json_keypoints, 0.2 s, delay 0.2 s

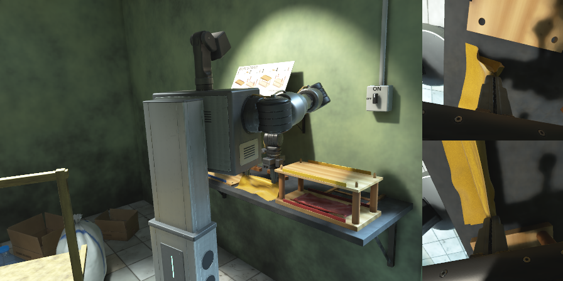R 481 -46 877, 0 0 -100, 96 -26 0, 2. L 531 136 877, 0 -1 -100, 96 -27 0, 2. Base. Camera -794 -692 1368, 77 61 -19, 61 -79 -6
{"right": {"points": [481.0, -46.0, 996.9, 470.9, -43.0, 876.9, 492.0, -48.8, 876.9]}, "left": {"points": [530.9, 136.8, 997.4, 541.8, 133.2, 877.4, 520.8, 139.0, 877.3]}, "base": [0.0, 0.0, 0.000]}

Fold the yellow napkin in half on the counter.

{"right": {"points": [497.9, -50.8, 979.9, 487.3, -48.3, 859.9, 507.5, -53.9, 859.8]}, "left": {"points": [546.7, 131.4, 980.5, 558.3, 128.5, 860.5, 535.1, 134.9, 860.5]}}
